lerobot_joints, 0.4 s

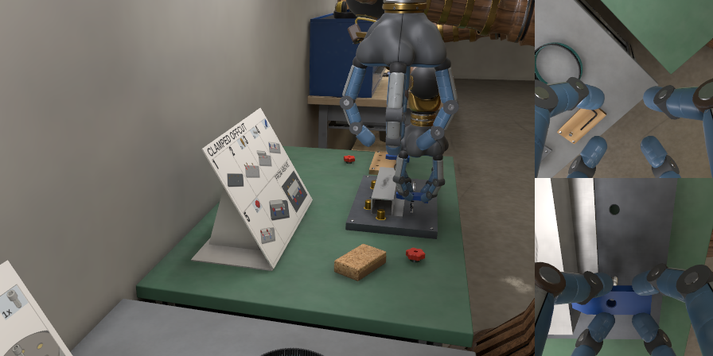R joints 7 83 -104 119 77 -82 -23, 404 135 898, 0 0 -100, -72 69 0, 37, tips 0 -29 178, 27 -2 178, -2 28 177, -29 2 177. L joints 0 98 77 107 -101 -100 -18, 439 679 1183, 0 0 -100, 0 -100 0, 60, tips 0 40 179, 40 0 179, 0 -40 179, -39 0 179. Torso joints 338. Base. Camera 396 1501 1397, 27 -91 -33, -96 -28 -1
{"right_j1.pos": 7.2, "right_j2.pos": 83.0, "right_j3.pos": -103.6, "right_j4.pos": 118.8, "right_j5.pos": 77.3, "right_j6.pos": -81.7, "right_j7.pos": -23.0, "right_grip.pos": 19, "right_thumb_x.pos": 0.0, "right_thumb_y.pos": -28.7, "right_thumb_z.pos": 177.7, "right_index_x.pos": 26.6, "right_index_y.pos": -1.8, "right_index_z.pos": 177.5, "right_middle_x.pos": -2.2, "right_middle_y.pos": 28.3, "right_middle_z.pos": 177.3, "right_ring_x.pos": -28.7, "right_ring_y.pos": 1.5, "right_ring_z.pos": 177.4, "left_j1.pos": -0.2, "left_j2.pos": 98.2, "left_j3.pos": 76.8, "left_j4.pos": 106.7, "left_j5.pos": -101.4, "left_j6.pos": -100.1, "left_j7.pos": -18.4, "left_grip.pos": 31, "left_thumb_x.pos": 0.0, "left_thumb_y.pos": 40.0, "left_thumb_z.pos": 178.9, "left_index_x.pos": 39.7, "left_index_y.pos": 0.0, "left_index_z.pos": 178.6, "left_middle_x.pos": -0.1, "left_middle_y.pos": -39.5, "left_middle_z.pos": 178.6, "left_ring_x.pos": -39.3, "left_ring_y.pos": 0.0, "left_ring_z.pos": 178.7, "t1.pos": 338.0, "forward.pos": 0.0, "left.pos": 0.0, "turn_left.pos": 0.0}

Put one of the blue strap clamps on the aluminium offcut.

{"right_j1.pos": 7.1, "right_j2.pos": 81.4, "right_j3.pos": -105.3, "right_j4.pos": 117.9, "right_j5.pos": 75.0, "right_j6.pos": -80.7, "right_j7.pos": -23.3, "right_grip.pos": 11, "right_thumb_x.pos": -0.5, "right_thumb_y.pos": -19.2, "right_thumb_z.pos": 173.0, "right_index_x.pos": 14.4, "right_index_y.pos": 9.0, "right_index_z.pos": 171.4, "right_middle_x.pos": 9.8, "right_middle_y.pos": 14.3, "right_middle_z.pos": 170.2, "right_ring_x.pos": -14.8, "right_ring_y.pos": -8.8, "right_ring_z.pos": 170.4, "left_j1.pos": -0.2, "left_j2.pos": 98.2, "left_j3.pos": 76.9, "left_j4.pos": 106.7, "left_j5.pos": -101.4, "left_j6.pos": -100.1, "left_j7.pos": -18.4, "left_grip.pos": 31, "left_thumb_x.pos": 0.0, "left_thumb_y.pos": 39.9, "left_thumb_z.pos": 178.9, "left_index_x.pos": 40.1, "left_index_y.pos": 0.0, "left_index_z.pos": 178.8, "left_middle_x.pos": 0.0, "left_middle_y.pos": -39.9, "left_middle_z.pos": 178.7, "left_ring_x.pos": -40.2, "left_ring_y.pos": 0.0, "left_ring_z.pos": 178.7, "t1.pos": 338.1, "forward.pos": 0.0, "left.pos": 0.1, "turn_left.pos": 0.0}
